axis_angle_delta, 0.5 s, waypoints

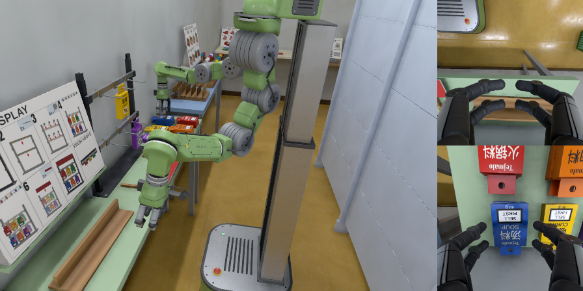R 575 -445 72, -1 0 -100, -6 100 0, 79, tips 18 -48 147, 18 47 146, -18 48 146, -18 -48 147. L 322 481 112, 17 0 -99, 0 100 0, 15, tips 18 15 130, 18 -15 131, -18 -15 131, -18 16 131. Base. Camera 75 1075 698, 9 -88 -47, -99 -14 6

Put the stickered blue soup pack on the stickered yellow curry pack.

right position: 0.0 -0.1 -3.0; rotation: -0.70 -0.61 0.38 0.1; gripper: 7.9; thumb: 0.0 0.0 0.0; index: 0.0 0.0 0.0; middle: 0.0 0.0 0.0; ring: 0.0 0.0 0.0
left position: 0.0 0.0 0.0; gripper: 1.4; thumb: 0.0 0.0 0.0; index: 0.0 0.0 0.0; middle: 0.0 0.0 0.0; ring: 0.0 0.0 0.0
base: 0.0 0.0 0.0
